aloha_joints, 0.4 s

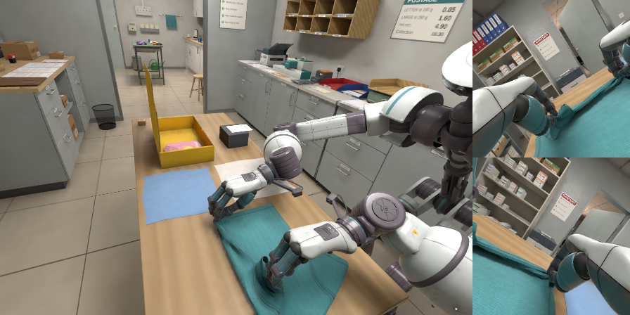R joints 96 39 -61 106 12 -67 63, 912 -121 37, 50 0 -86, 86 0 50, 0, tips 19 61 148, 26 70 154, 5 69 153. L joints 99 41 -64 114 13 -75 67, 862 103 61, 51 0 -86, -86 -1 -51, 0, tips 22 -54 151, 31 -69 155, 6 -64 152. Torso joints 287. Base. Camera 1088 315 525, -37 -77 -52, -92 39 7
[1.725, 0.719, -1.122, 1.989, 0.222, -1.309, 1.175, 0.00, 0.022, -0.054, 0.151, 0.031, -0.069, 0.155, 0.006, -0.064, 0.152, 1.669, 0.686, -1.057, 1.846, 0.216, -1.178, 1.092, 0.00, 0.019, 0.061, 0.148, 0.026, 0.070, 0.154, 0.005, 0.069, 0.153, 0.287, 0.000, 0.000, 0.000]

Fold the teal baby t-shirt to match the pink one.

[1.688, 0.741, -1.145, 2.044, 0.179, -1.327, 1.215, 0.00, 0.026, -0.084, 0.136, 0.029, -0.043, 0.143, 0.007, -0.057, 0.148, 1.658, 0.694, -1.057, 1.869, 0.203, -1.188, 1.098, 0.00, 0.026, 0.083, 0.137, 0.029, 0.047, 0.144, 0.007, 0.059, 0.148, 0.286, 0.000, 0.000, 0.000]
